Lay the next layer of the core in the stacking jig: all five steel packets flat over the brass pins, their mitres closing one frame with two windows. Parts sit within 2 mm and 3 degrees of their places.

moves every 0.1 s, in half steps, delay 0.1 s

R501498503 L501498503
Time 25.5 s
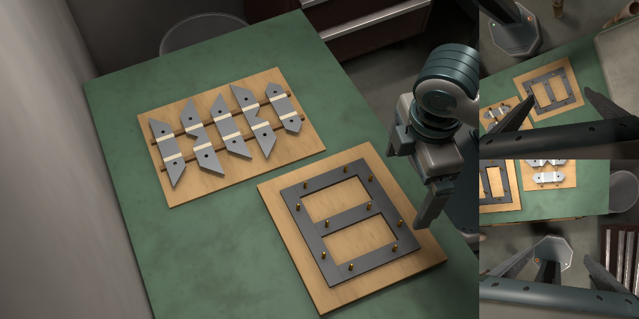C557 R577679476500600500485500599128e540624551 L554690353500600500515500401128e631635318

B504497494
B513490480
B524481463
B532472449
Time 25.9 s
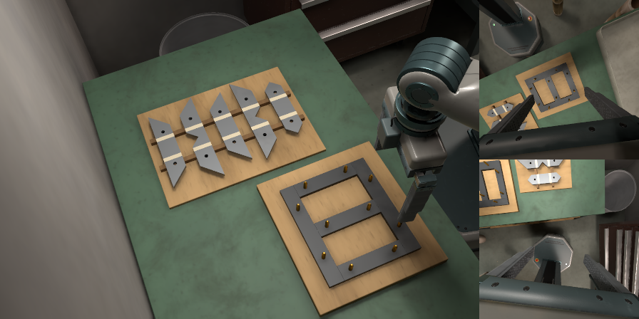C557 R574678480500600501489499599128e539624555 L546690359499600501512501401128e624635321

B537467441
B538468441
B534472447
B525479460
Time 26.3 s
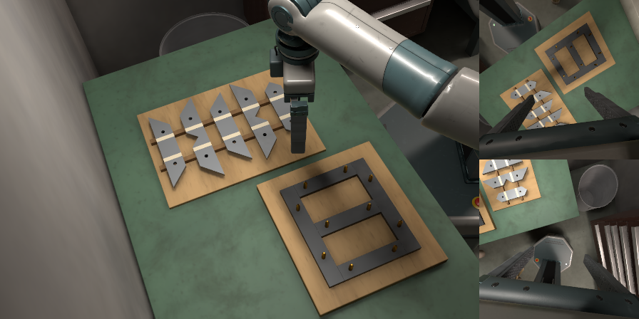C557 R555679511501600500506500600128e537625587 L508690396501600500494500400128e580635342

R512496492 B514488477
hold
hold
hold
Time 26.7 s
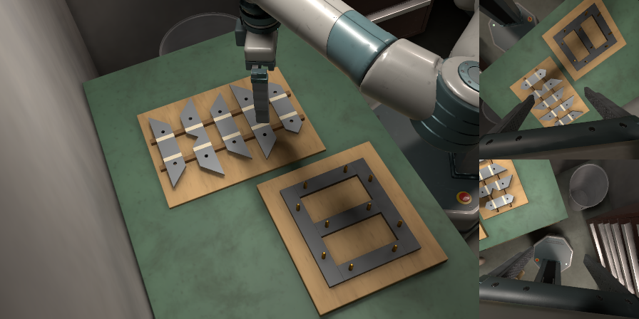C557 R553679519500600500512500599128e538624601 L499690408500600500488500401128e563635353

hold
hold
hold
hold
